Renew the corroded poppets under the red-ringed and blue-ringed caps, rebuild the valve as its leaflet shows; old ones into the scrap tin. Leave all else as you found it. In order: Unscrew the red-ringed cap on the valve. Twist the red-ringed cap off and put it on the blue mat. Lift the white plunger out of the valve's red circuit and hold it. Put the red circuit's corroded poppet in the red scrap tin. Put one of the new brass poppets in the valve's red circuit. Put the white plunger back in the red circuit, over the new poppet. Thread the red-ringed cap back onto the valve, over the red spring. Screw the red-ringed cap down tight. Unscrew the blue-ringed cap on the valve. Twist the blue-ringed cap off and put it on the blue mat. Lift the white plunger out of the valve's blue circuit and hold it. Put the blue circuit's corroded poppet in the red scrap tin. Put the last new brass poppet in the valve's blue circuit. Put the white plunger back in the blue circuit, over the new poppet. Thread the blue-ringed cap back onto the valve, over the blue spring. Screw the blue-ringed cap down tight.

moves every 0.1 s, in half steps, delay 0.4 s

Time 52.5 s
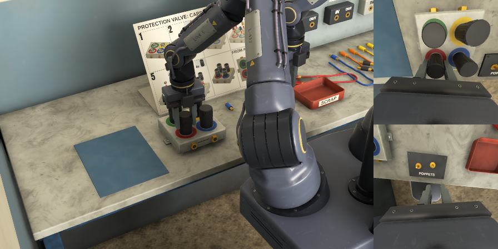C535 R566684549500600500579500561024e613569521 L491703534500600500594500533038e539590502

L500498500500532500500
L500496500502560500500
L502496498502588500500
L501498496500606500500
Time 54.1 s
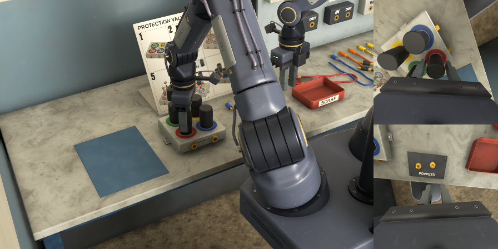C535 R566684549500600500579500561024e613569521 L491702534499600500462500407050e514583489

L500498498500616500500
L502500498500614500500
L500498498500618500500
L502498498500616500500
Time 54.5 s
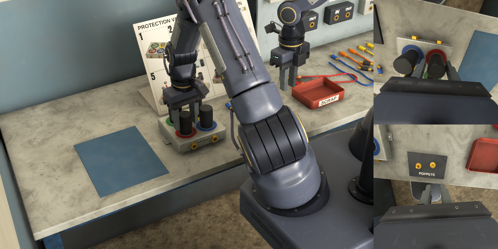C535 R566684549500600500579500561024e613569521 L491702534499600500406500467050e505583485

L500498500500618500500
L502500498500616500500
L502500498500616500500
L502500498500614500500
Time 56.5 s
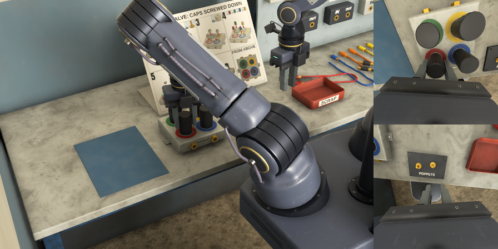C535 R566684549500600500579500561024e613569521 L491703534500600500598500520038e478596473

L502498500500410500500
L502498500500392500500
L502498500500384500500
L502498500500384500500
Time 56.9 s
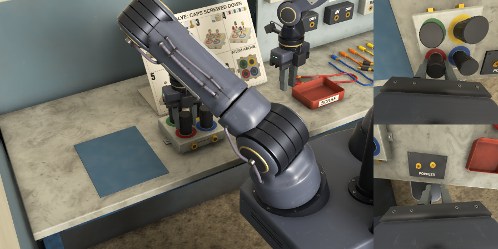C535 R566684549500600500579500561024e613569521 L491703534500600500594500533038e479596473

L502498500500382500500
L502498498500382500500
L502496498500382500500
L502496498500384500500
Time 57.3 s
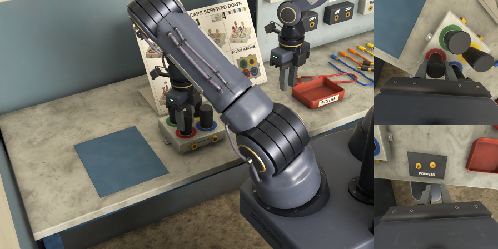C535 R566684549500600500579500561024e613569521 L491703534500600500535500594038e485591476

L502496498500384500500
L502496498500386500500
L502496498500384500500
L502496498500382500500
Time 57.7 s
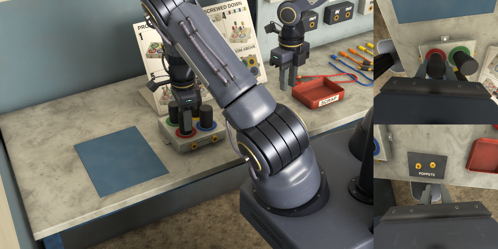C535 R566684549500600500579500561024e613569521 L491703534500600500452500588038e492588479

L502496498500380500500
L501496496500384500500
L503496495500386500500e546492521
L503496495500384500500
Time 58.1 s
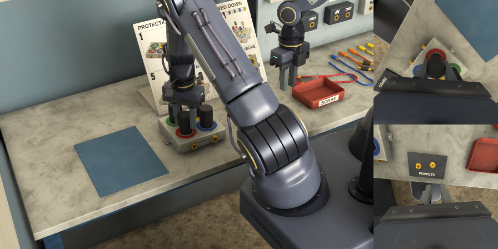C535 R566684549500600500579500561024e613569521 L491703534500600500403500523038e499585482

L504496497500382500500
L504496497500384500500
L504496497500384500500
L504496497500382500500
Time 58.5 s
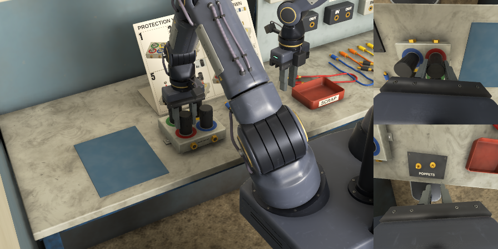C535 R566684549500600500579500561024e613569521 L491702534500600500412500452038e505583485

L504496497500384500500
L504496497500382500500
L504496497500386500500
L504496497500384500500
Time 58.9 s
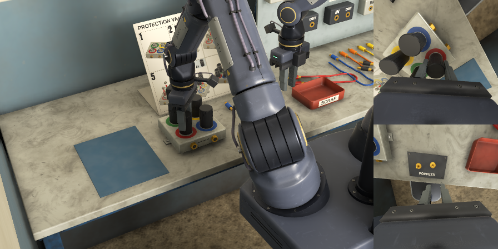C535 R566684549500600500579500561024e614569521 L491702534500600500488500401038e517583491

L504496499500384500500
L504496499500382500500
L504496499500384500500
L504496499500388500500
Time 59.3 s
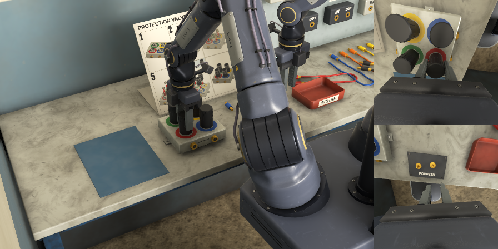C535 R566684549500600500579500561024e614569521 L491702534500600500566500425038e526584495

L502494500500406500500
L502494500500426500500
L502494500500460500500
hold
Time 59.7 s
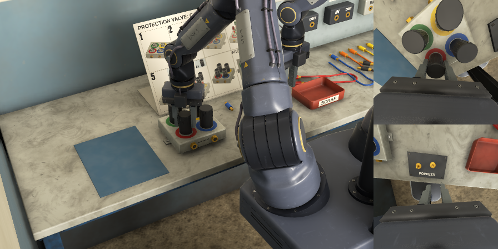C535 R566684549500600500579500561024e614569521 L491702534500600500600500498038e535588500

hold
L502498498500500500500
hold
hold
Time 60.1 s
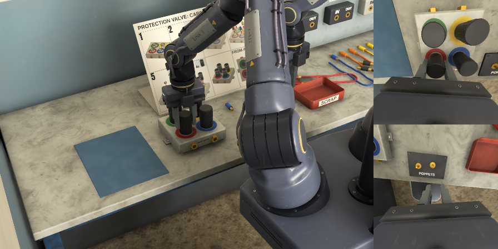C535 R566684549500600500579500561024e614569521 L491702534500600500594500533038e539590501

hold
hold
L502498498500500500512
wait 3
L500498498500514500500
L500498500500540500500
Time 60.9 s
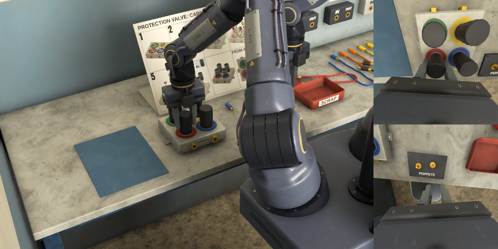C535 R566684549500600500579500561024e613569521 L491702534500600500594500533047e539590501

L500496500500570500500
L502498500500596500500
L500498498502610500500
L500500498500614500500
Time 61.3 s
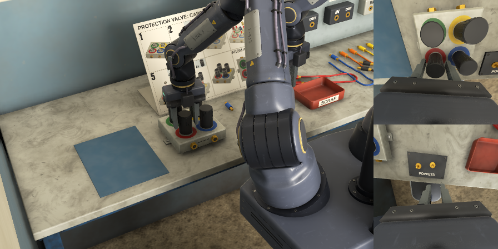C535 R566684549500600500579500561024e613569521 L491702534500600500598500522050e538589501

L500498498500618500500
L502498498500616500500
L502498498500614500500
L500500498500616500500
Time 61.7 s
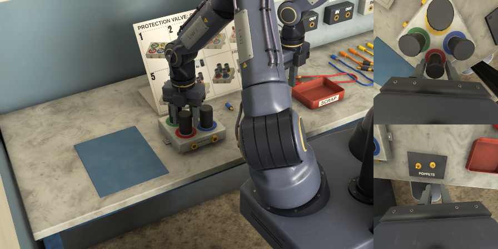C535 R566684549500600500579500561024e613569521 L491702534500600500586500449050e529585497

L500500498500616500500
L500498498500616500500
L502498498500614500500
L502498500500616500500
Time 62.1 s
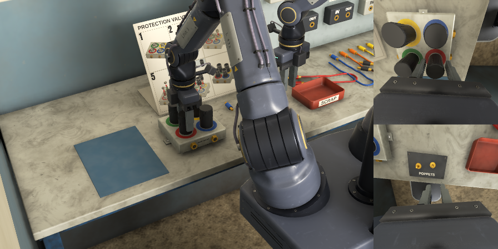C535 R566684549500600500579500561024e614569521 L492702534499600500529500404050e522583493

L502500500500616500500
L500500498500614500500
L500500498500614500500
L502498498500614500500
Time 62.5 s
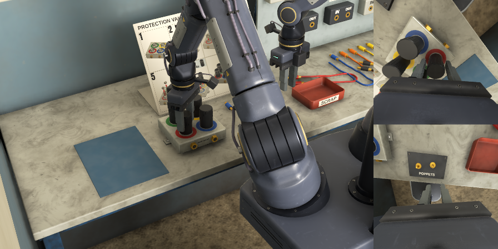C535 R566684549500600500579500561024e614569521 L492702534500600500438500421050e511583488

L502498498500614500500
L502500498500616500500
L502500500500614500500
L500498500500616500500
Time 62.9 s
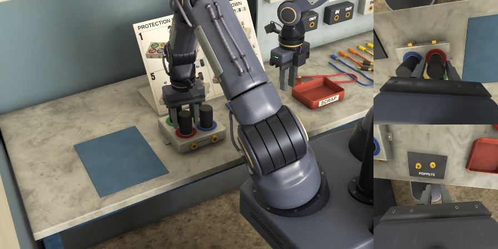C535 R566684549500600500579500561024e614569521 L491702534500600501400500493050e502584484

L500498498500618502500
L502500498500618502500
L502500498500616500500
L502500498500614500500
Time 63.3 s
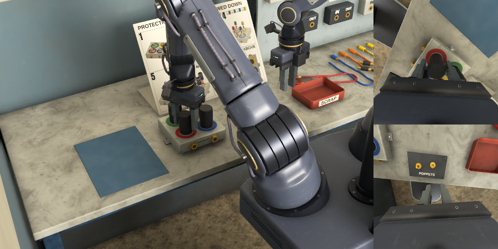C535 R566684549500600500579500561024e614569521 L492702534500600500421500562050e496586481

L502500498500616500500
L502498500500616500500
L500498500500618500500
L500498498500616500500
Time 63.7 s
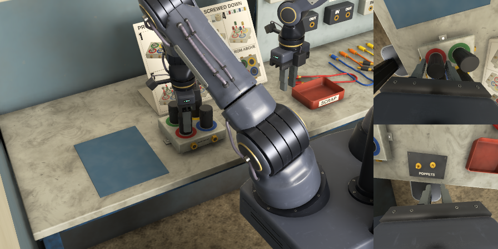C535 R566684549500600500579500561024e614569521 L491702534500600500505500600050e487590477

L502500498500606500500
L502500498500592500500
L502498500500564500460
L502498500500530500460
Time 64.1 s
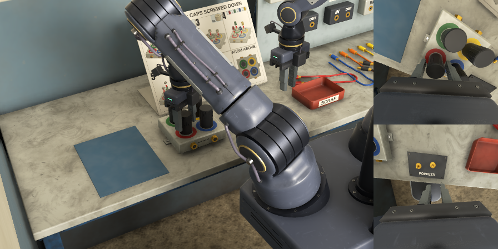C535 R566684549500600500579500561024e614569521 L491702534500600500578500563050e481594474

L502498500500508500460
hold
hold
L502498498500500500461
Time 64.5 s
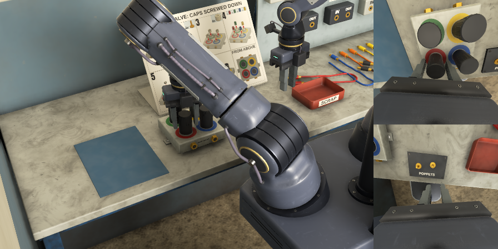C535 R566684549500600500579500561024e614569521 L491702534500600500598500520050e478597473

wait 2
L502498498500488500500
L502498500500462500500
L502498500500430500500
L502498498500404500500
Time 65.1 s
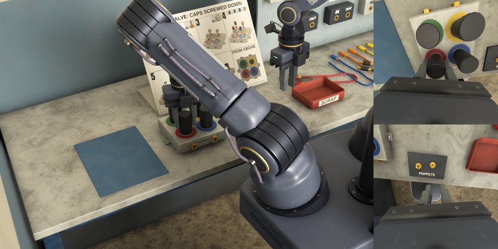C535 R566684549500600500579500561024e613569521 L491702534500600500598500520038e478597473

L502498498500388502500
L502498498500382500500
L502498498500384500500
L502498498500382502500
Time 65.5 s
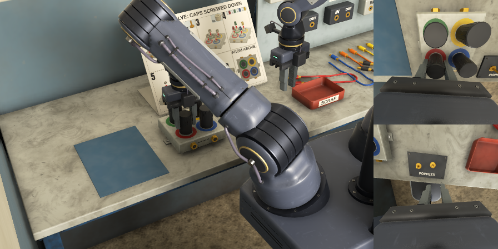C535 R566684549500600500579500561024e613569521 L491702534500600500586500552038e481594474

L502498498500380500500
L502498498500382500500
L502496498500382500500
L502496498500384500500
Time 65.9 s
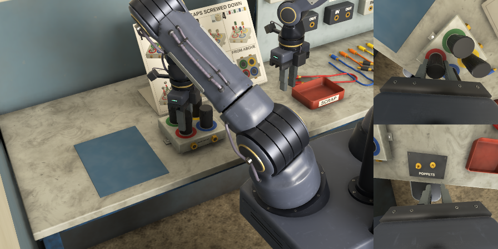C535 R566684549500600500579500561024e613569521 L491702534500600500520500598038e487590477

L502496498500384500500
L502496498500384500500
L502496498500382500500
L502496498500382500500
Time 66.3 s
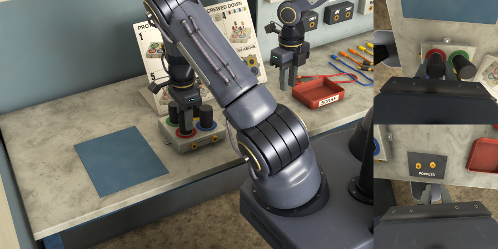C535 R566684549500600500579500561024e613569521 L491702534500600500439500579038e494587480

L502496498500382500500
L502496498500384500500
L504496497500382500500
L504496497500384500500
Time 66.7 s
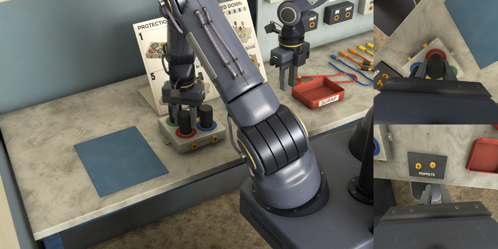C535 R566684549500600500579500561024e614569521 L491702534500600501402500518038e499585482

L504494497500382500500e548498523
L504494497500382500500
L504494497500384500500
L504494497500386500500
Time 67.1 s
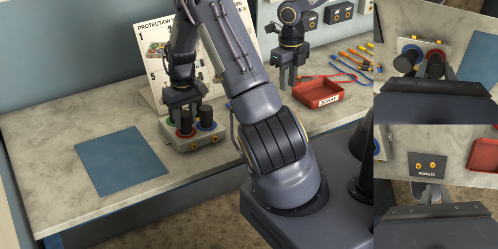C535 R566684549500600500579500561024e614569521 L491702534500600500429500430038e510583487

L504494497500384500500
L504494497500382500500
L504494497500384500500
L504494497500384500500
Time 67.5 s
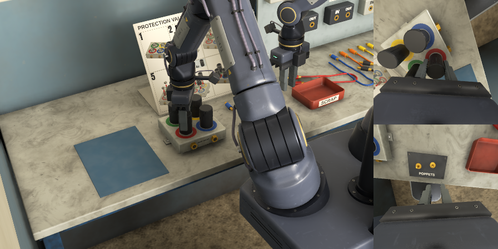C535 R566684549500600500579500561024e614569521 L491702534499600500495500400038e517583490

L504494497500382500500
L504494497500384500500
L502494500500392500500
L502492500500410500500
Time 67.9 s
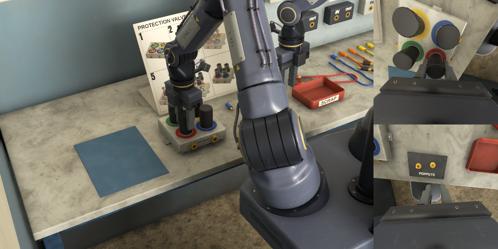C535 R566684549500600500579500561024e614569521 L491702534500600500571500429038e526584495

L502496498500436500500
L502500498500468500500
hold
hold
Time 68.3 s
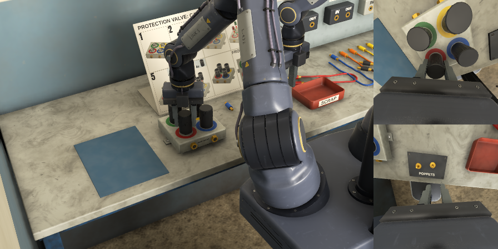C535 R566684549500600500579500561024e614569521 L491701534500600500599500512038e537588500

L502478498500504500500
L502454498500506500500
L497430496502510500500
L491422493502514500500
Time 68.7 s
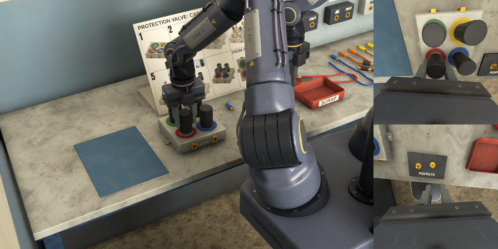C535 R566684549500600500579500561024e613569521 L491701534500600500594500533038e539589501

L471438480500514500500
L449462470500514500500
L426484457500514500500
L411494447500516500500
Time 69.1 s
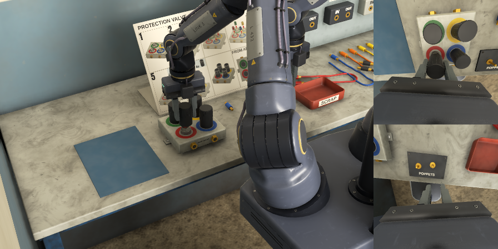C535 R566684549500600500579500561024e614569521 L491691534500600501596500528038e540583494

L404500443500516500500
L404504443500516500500
L413518447500518500500
L419538452500520502500
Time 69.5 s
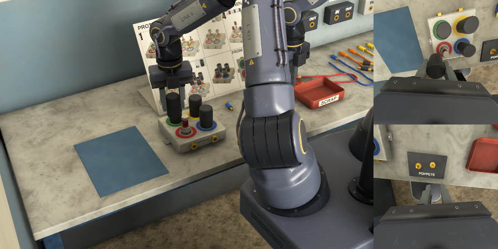C535 R566684549500600500579500561024e613569521 L479684527500600501598500517038e530580490

L439566463500520502500
L460588476500520502500
L482596489500516500500
L495588495500514500500
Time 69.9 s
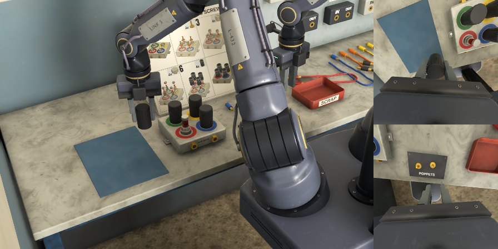C535 R566684549500600500579500561024e614569521 L460687516501600500600499505038e514582488

L502564500
L504540499500506502500
L502518500
hold
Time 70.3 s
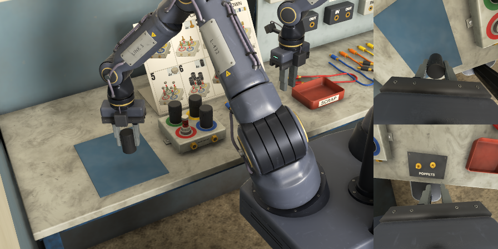C535 R566684549500600500579500561024e614569521 L452705511501600500600499492038e503592493

hold
L502498500
hold
hold
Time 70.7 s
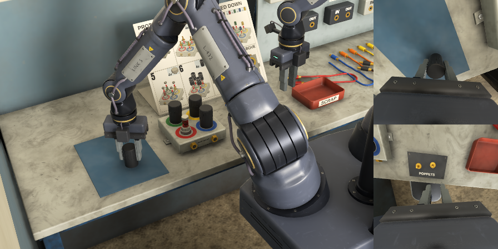C535 R566684549500600500579500561024e614569521 L452713511500600500599500488038e501595495

hold
L502498498500500500514
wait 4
L500484500
L500464498502500500500
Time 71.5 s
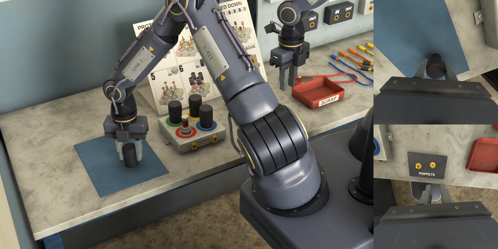C535 R566684549500600500579500561024e614569521 L452713511500600500599500488052e501595495

L502434500
L504410499500500500484
L517408507
L535422517
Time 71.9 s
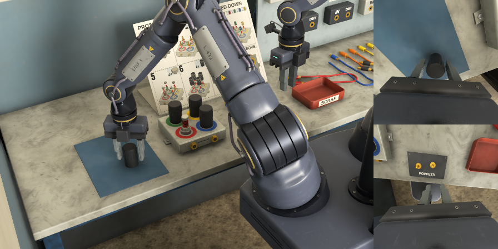C535 R566684549500600500579500561024e614569521 L452711512500600500599500488052e502593493

L560450531
L582472546
L595490552
L600496555
